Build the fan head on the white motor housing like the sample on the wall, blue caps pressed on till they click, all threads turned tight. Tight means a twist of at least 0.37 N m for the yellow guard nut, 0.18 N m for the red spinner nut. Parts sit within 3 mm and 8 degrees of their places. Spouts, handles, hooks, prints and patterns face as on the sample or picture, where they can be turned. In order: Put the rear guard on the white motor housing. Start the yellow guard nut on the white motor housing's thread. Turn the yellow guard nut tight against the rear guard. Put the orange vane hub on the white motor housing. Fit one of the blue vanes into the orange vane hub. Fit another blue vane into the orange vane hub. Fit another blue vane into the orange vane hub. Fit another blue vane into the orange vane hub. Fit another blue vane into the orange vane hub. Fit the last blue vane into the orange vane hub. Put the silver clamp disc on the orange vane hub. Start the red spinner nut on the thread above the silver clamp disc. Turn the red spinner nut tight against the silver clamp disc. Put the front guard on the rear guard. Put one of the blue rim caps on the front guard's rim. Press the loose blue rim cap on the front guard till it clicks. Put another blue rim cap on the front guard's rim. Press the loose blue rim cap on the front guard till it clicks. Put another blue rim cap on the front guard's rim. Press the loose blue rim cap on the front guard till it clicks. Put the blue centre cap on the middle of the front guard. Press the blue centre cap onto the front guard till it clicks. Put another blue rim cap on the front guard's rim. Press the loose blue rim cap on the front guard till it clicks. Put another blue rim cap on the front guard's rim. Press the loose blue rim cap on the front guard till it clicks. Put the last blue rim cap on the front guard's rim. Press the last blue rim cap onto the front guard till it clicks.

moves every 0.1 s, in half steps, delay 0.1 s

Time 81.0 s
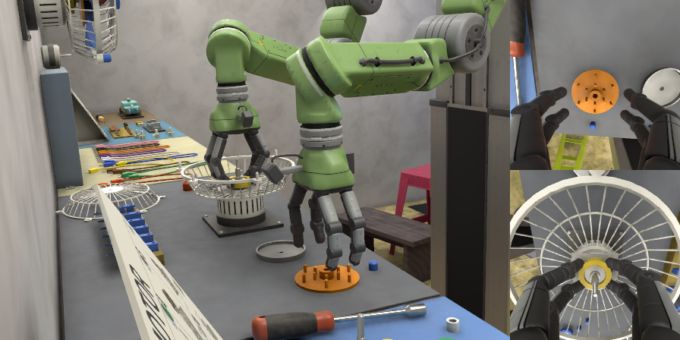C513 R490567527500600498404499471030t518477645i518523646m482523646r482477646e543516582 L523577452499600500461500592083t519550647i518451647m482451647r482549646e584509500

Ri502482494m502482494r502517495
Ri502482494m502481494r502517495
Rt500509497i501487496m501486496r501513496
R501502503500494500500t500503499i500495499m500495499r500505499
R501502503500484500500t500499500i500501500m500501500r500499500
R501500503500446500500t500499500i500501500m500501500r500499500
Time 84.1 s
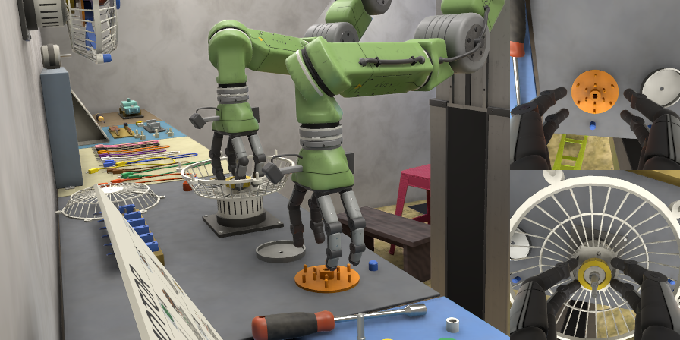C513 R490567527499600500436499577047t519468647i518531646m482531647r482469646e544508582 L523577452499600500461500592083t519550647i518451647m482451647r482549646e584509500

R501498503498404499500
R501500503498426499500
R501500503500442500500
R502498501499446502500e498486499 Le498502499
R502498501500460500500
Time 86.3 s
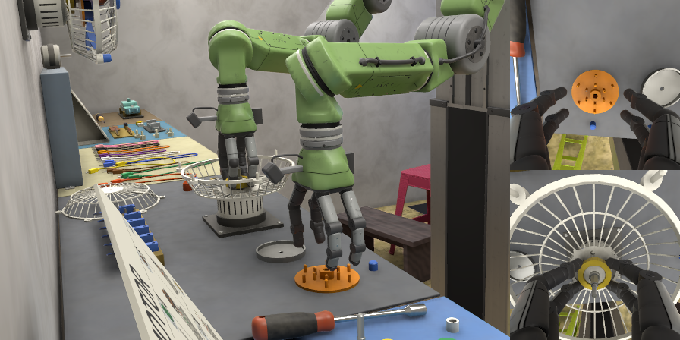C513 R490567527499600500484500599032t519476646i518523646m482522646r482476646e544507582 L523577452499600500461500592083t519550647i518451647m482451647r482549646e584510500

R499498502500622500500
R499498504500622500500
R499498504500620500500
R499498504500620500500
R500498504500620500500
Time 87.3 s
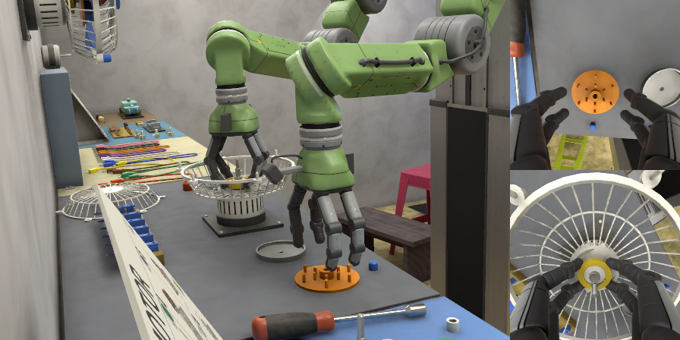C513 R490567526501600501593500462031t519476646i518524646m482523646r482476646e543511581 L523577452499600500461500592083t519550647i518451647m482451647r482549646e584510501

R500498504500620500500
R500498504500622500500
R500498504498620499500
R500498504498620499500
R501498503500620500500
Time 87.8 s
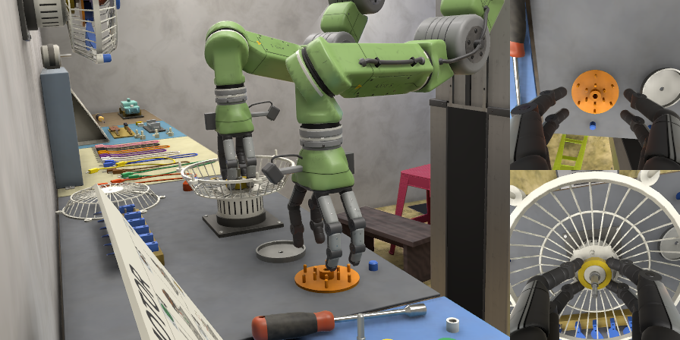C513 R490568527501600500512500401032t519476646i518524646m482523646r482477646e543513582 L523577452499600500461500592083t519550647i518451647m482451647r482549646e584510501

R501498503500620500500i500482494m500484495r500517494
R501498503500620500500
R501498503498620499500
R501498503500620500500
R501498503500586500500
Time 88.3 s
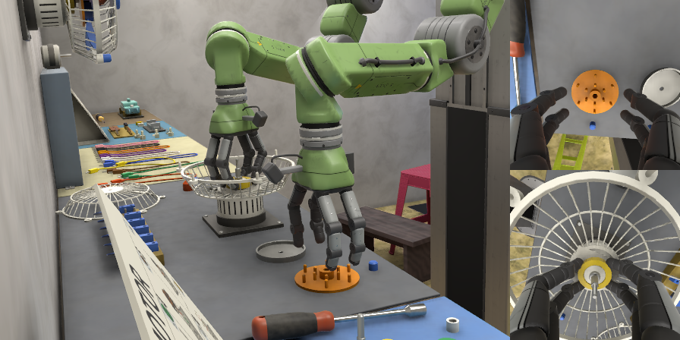C513 R490568527500600499419500441032t519476646i518524646m482523646r482477646e543515582 L523577453499600500461500592083t519550647i518451647m482451647r482549646e584510501

R501498503500542500500
Rt499510497i500484495m500486496r500516495
Rt499507498i500489497m500491498r500511497
Rt499506498i500490497m500492498r500510497
R501498503500496500500t500503499i500495499m500496499r500505499
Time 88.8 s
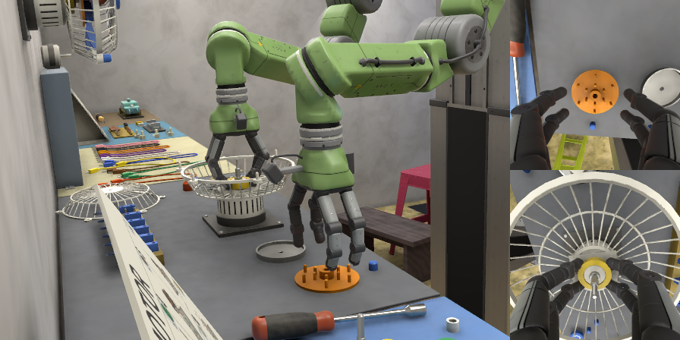C513 R490568527500600499403500476032t519476646i518524646m482523646r482476646e544515582 L523577452499600500461500592083t519550647i518451647m482451647r482549646e584510501

R501498503500492500500t501500500i500499500m500499500r500501500
R501498503500460500500t500499500i500501500m500501500r500499500
R501498503500416500500t500499500i500501500m500502500r500499500
R502500501500388500500t500498500i500502500m500502500r500499500
R502500501500380500500t500496500i500503500m500504500r500497500
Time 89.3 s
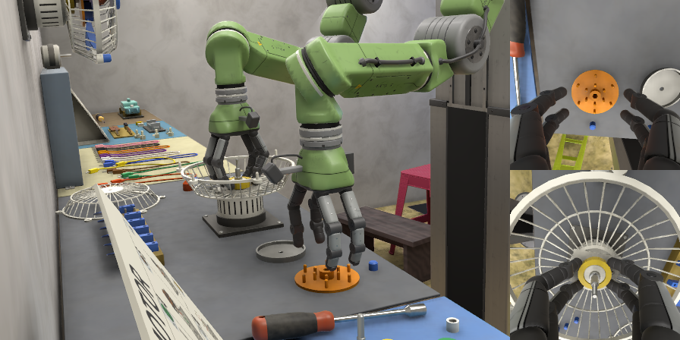C513 R490567527500600499420500441036t519474646i518526646m482525646r482474646e543515582 L523577452499600500461500592083t519550647i518451647m482451647r482549646e584510500

R504500501500380500500t499495500i500504500m500506500r500496500
R503498503498378499500i500504500r500496500
R503498503500378500500r500497500
R501498503500378500500r500498500
R502498501500378500500
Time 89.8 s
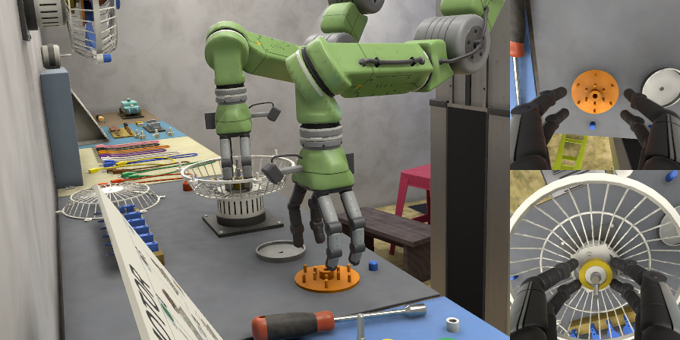C513 R490567527501600500513500401046t518469646i518531646m482531646r482470646e543514582 L523577453499600500461500592083t519550647i518451647m482451647r482549646e584510501

R501500503500380500500
R501500503500380500500
R501498503500380500500
R501498503500380500500
R501500503500378500500
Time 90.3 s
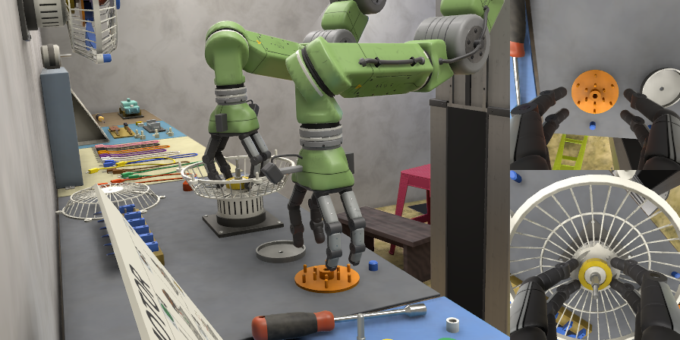C513 R490567527501600501593499464046t518469646i518531646m482531646r482469646e543512581 L523577452499600500461500592083t519550647i518451647m482451647r482549646e584510501

R501498503499378502500
R501498503499380502500
R501498503500380500500
R501498503500378500500
R501500503500378500500
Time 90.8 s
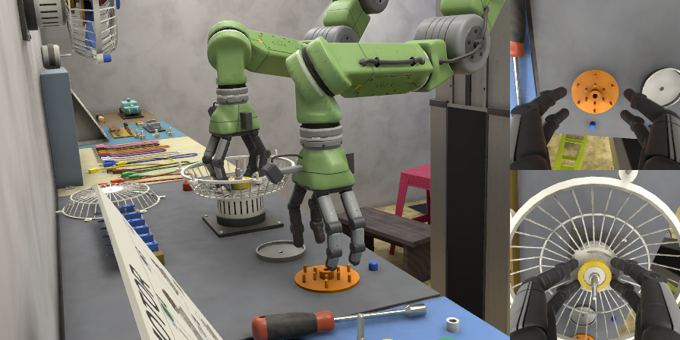C513 R490567527499600501577500564046t518469646i518531646m482531646r482469646e544510582 L523577453499600500461500592083t519550647i518451647m482451647r482549646e584510501

R502500501500378500500
R500498500500380500500
R501498503500380500500
R499498502500378500500
R501500503500378500500
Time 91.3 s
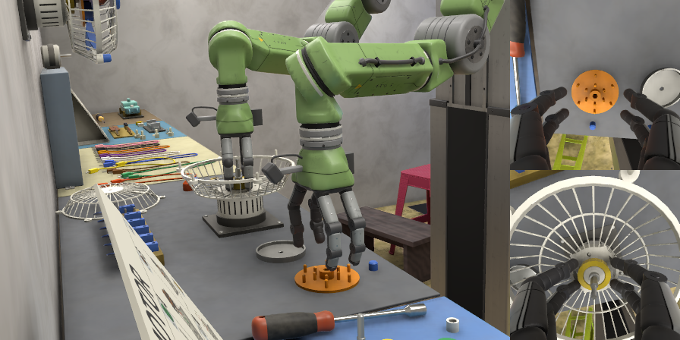C513 R490567527498600500481499598046t518469646i518531646m482531646r482469646e544508582 L523577452499600500461500592083t519550647i518451647m482451647r482549646e584510500

R502498501498380499500
R501498503498380499500
R501500503500380500500
R502500501499380502500
R502498501499412502500
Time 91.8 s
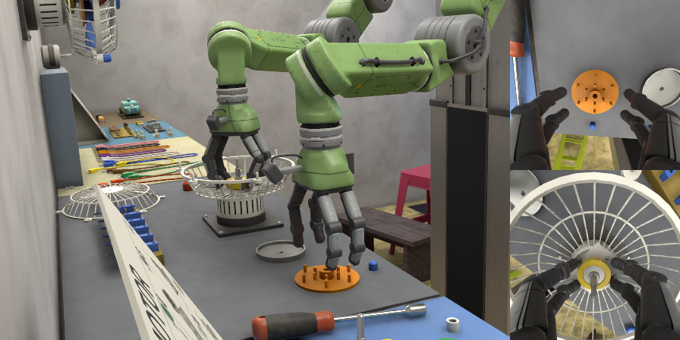C513 R490568527499600499405500530046t518469646i518531646m482531646r482469646e544505583 L523577453499600500461500592083t519550647i518451647m482451647r482549646e584510500

R502498501500458500500
hold
hold
R503500503500504500500i500499500m500499500r500501500
R503500503500506500500t500506500i500494500m500494500r500506500
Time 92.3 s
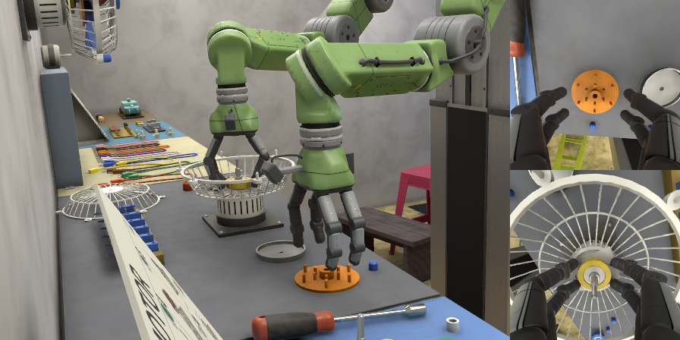C513 R490567527499600499400499502046t518469646i518531646m482531646r482469646e544504583 L523577452499600500461500592083t519550647i518451647m482451647r482549646e584510500

R501498503500510500500t500511500i500489500m500489500r500511500
R501498503500522500500t500503499i500495499m500495499r500505499
R501498503500560500500t500499500i500499500m500499500r500501500
R501500503500596500500t500504499i500495499m500496499r500505499
R501498503500616500500t500510498i500487497m500487497r500513497
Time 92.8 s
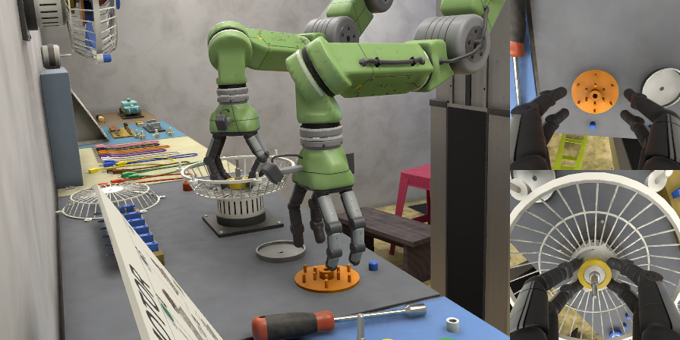C513 R490568527499600499405500531037t518473646i518526646m482525646r482474646e544505583 L523577452499600500461500592083t519550647i518451647m482451647r482549646e584510501

R501498503500618500500t500515496i500480494m500480494r500521494
R501498503499620502500t500515496i500480493r500521493
R499498502499622502500r500520493
R499498502500622500500
R499498504500620500500
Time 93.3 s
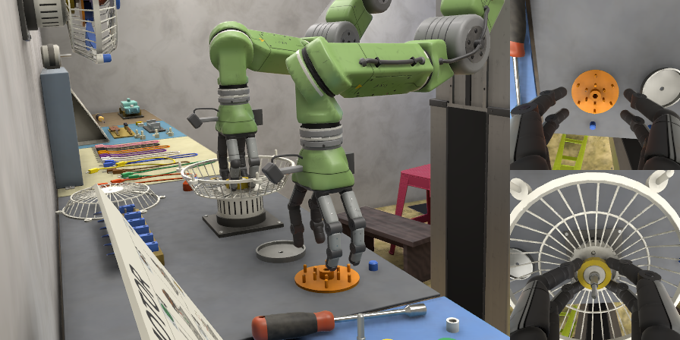C513 R490568527499600500480500598032t519476646i518523646m482522646r482477646e544508583 L523577452499600500461500592083t519550647i518451647m482451647r482549646e584510500

R499498504500620500500
R499498504500620500500
R499498504500620500500
R500498504500620500500
R500498504502620501500
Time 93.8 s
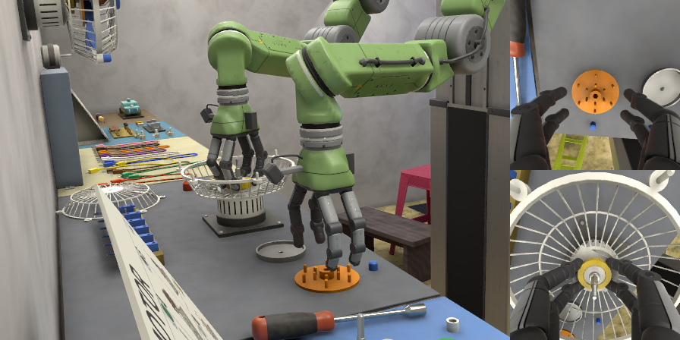C513 R490568527500600501576500565032t519476646i518523646m482522646r482477646e544510582 L523577452499600500461500592083t519550647i518451647m482451647r482549646e584510500

R500498504500620500500
R500498504500622500500
R500498506500622500500
R500498506501620498500
R502498505500620500500
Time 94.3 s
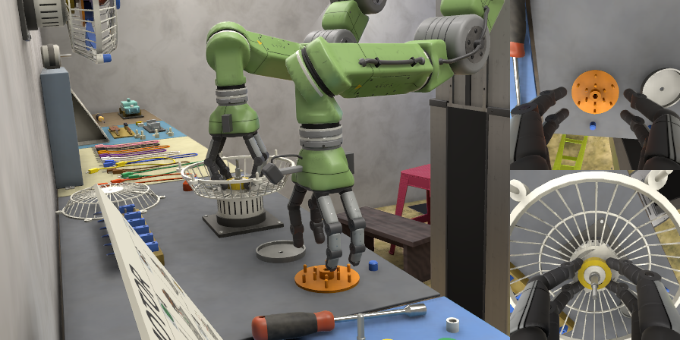C513 R490568526501600501594500466031t519476646i518524646m482522646r482477646e543512581 L523577452499600500461500592083t519550647i518451647m482451647r482549646e584510501

R502498505500620500500
R502498505500620500500
R502498505499620497500
R502498505500622500500
R503498503500620500500
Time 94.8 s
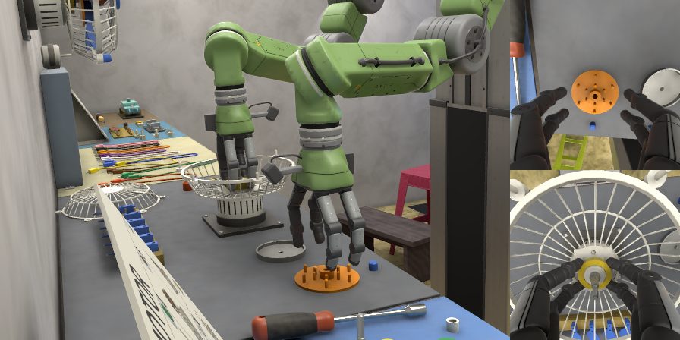C513 R490568527502600499517499401032t519476646i518524646m482523646r482477646e543513582 L523577452499600500461500592083t519550647i518451647m482451647r482549646e584510501

R503498503500620500500
R503498503498620499500
R503498503500620500500
R501498503500620500500
R501498503500614500500
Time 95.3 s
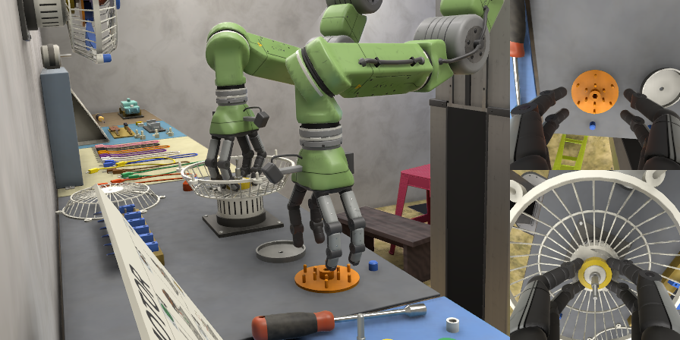C513 R490568527500600499422500437032t519476646i518524646m482523646r482477646e544515582 L523577453499600500461500592083t519550647i518451647m482451647r482549646e584510501

R501498503498574499500
hold
R501498503500504500500
hold
hold
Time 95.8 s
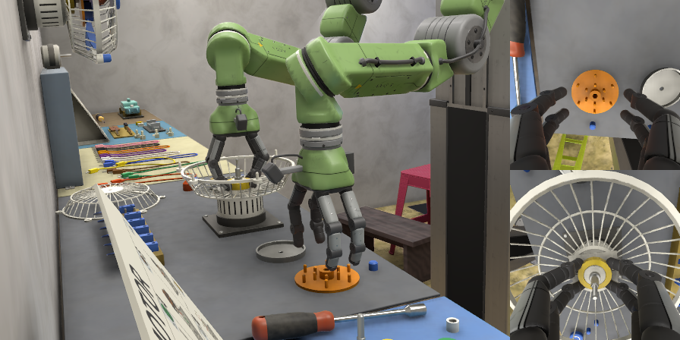C513 R490568527500600499403500476032t519476646i518524646m482522646r482477646e544516582 L523577452499600500461500592083t519550647i518451647m482451647r482549646e584510501

hold
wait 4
R501498503500498500500t500507498i500490497m500491497r500509497
R501498503500486500500t500501500i500499500m500499500r500501500
R501498503500446500500t500499500i500501500m500501500r500499500
R501498503500406500500t500498500i500501500m500502500r500499500
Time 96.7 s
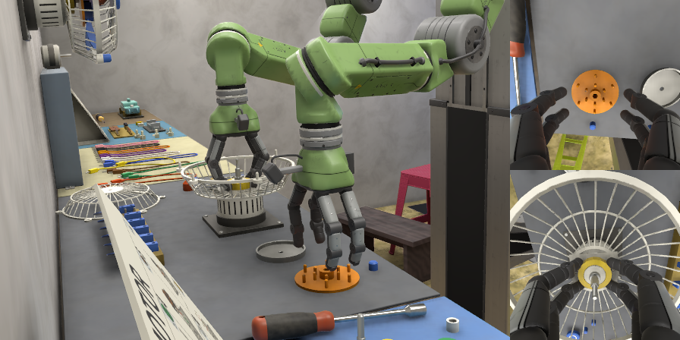C513 R490568527500600499405500468034t519475647i518525646m482523646r482476646e544516582 L523577452499600500461500592083t519550647i518451647m482451647r482549646e584510501

R504498501500384500500t500498500i500502500m500502500r500499500
R504498501498380499500t500497500i500502500m500502500r500498500
R504498501498378499500t500495500i500505500m500507500r500494500
R503500503500378500500i500504500m500508500
R503500503499378502500t499497500
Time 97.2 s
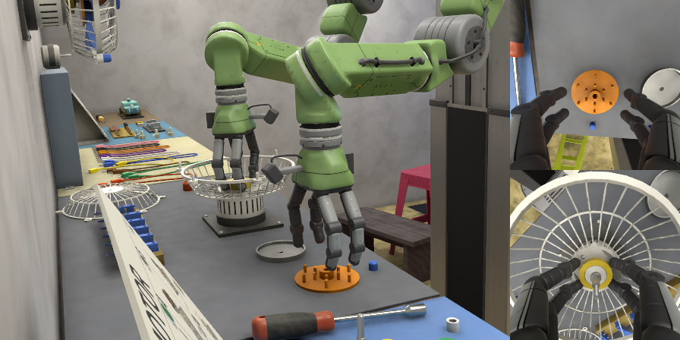C513 R490568527502600499477499403043t519471647i518530647m482528647r482472647e543514582 L523577453499600500461500592083t519550647i518451647m482451647r482549646e584510501

R501498503500378500500m500502500
R501498503500380500500r500499500
R501500503500380500500m500499500
R501500503500378500500m500499500
R501498503500378500500
